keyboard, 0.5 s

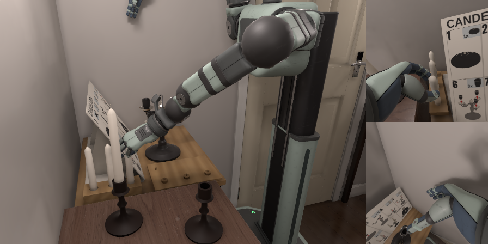R -196 -25 1070, -25 89 -39, -36 28 89, 81, tips 13 -10 103, 18 89 104, 3 90 105, -11 90 102. L -162 362 672, -39 81 44, 76 0 65, 37, tips 13 -14 104, 20 -64 105, 5 -64 106, -8 -34 56. Base. Camera 515, 0 38 93, 100 1 0

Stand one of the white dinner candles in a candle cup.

L> a2 f7 w5 x21 thumb 0 -8 0 index 0 9 0 middle 0 10 0
